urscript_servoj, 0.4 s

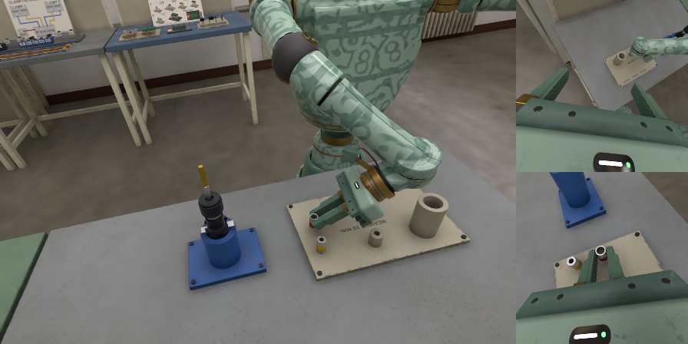R joints 94 3 -127 59 -145 129 104, 539 -219 897, -5 -79 -61, -100 6 1, 18. L joints 80 59 -30 129 127 -115 -110, 437 225 1224, 56 -38 -73, -55 -84 2, 110. Torso joints 330. Base. Camera 943 -341 1363, -78 2 -62, 9 99 -9
servoj([1.6391, 0.0446, -2.2140, 1.0296, -2.5367, 2.2510, 1.8192]) # right
rq_move(213) # right
servoj([1.3944, 1.0354, -0.5165, 2.2590, 2.2208, -2.0112, -1.9268]) # left
rq_move(0) # left
set_torso([0.330])
set_base([0.000, 0.000, 0.0000])

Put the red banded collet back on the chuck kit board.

servoj([1.6132, 0.0424, -2.2128, 1.0075, -2.5413, 2.2343, 1.8269]) # right
rq_move(173) # right
servoj([1.3943, 1.0342, -0.5174, 2.2578, 2.2199, -2.0116, -1.9270]) # left
